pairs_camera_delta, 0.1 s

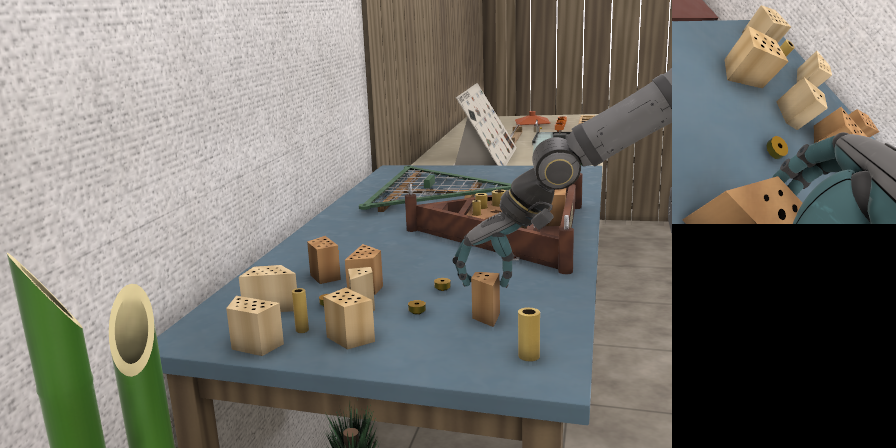R 239 89 1137, 8 95 29, -92 -4 39, 46, tips 13 10 104, 20 68 105, 5 68 105. Base. Camera 491, -8 -96 -28

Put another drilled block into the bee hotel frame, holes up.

position x=+0 y=+0 z=+0 grip=-8 thumb thumb_x=+0 thumb_y=+4 thumb_z=+0 index index_x=+0 index_y=-5 index_z=+0 middle middle_x=+0 middle_y=-5 middle_z=+0 | base forward=+0 left=+0 turn_left=+0.0
